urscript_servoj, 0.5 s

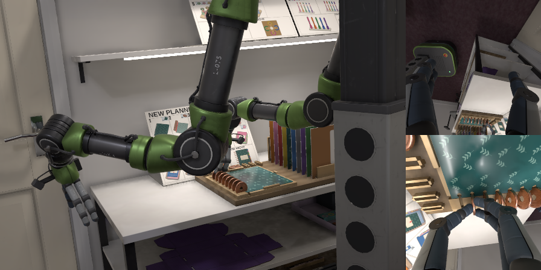R joints -7 13 80 0 -55 -155, 609 -121 844, -1 27 -96, -97 22 7, 0, tips 0 -7 144, 12 8 146, -12 8 146. L joints 38 9 94 34 -79 143, 493 441 893, -2 -21 -98, 100 -7 0, 126, tips 0 75 145, 12 -74 147, -12 -74 147. Torso joints 696. Base. Camera -581 830 1295, 78 -59 -21, -61 -79 -8
servoj([-0.1180, 0.2285, 1.4012, -0.0085, -0.9617, -2.6966]) # right
rq_move(255) # right
set_thumb([0.000, -0.007, 0.144]) # right
set_index([0.012, 0.008, 0.146]) # right
set_middle([-0.012, 0.008, 0.146]) # right
servoj([0.6632, 0.1569, 1.6341, 0.5909, -1.3708, 2.4904]) # left
rq_move(0) # left
set_thumb([0.000, 0.075, 0.145]) # left
set_index([0.012, -0.074, 0.147]) # left
set_middle([-0.012, -0.074, 0.147]) # left
set_torso([0.696])
set_base([0.000, 0.000, 0.0000])

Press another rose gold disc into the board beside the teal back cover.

servoj([-0.1414, 0.2375, 1.3977, -0.0699, -0.9865, -2.6726]) # right
set_thumb([0.000, 0.019, 0.127]) # right
set_index([0.012, -0.014, 0.133]) # right
set_middle([-0.012, -0.013, 0.134]) # right
servoj([0.6643, 0.1556, 1.6390, 0.5913, -1.3741, 2.4915]) # left
set_thumb([0.000, 0.076, 0.145]) # left
set_base([0.000, 0.000, -0.0001])
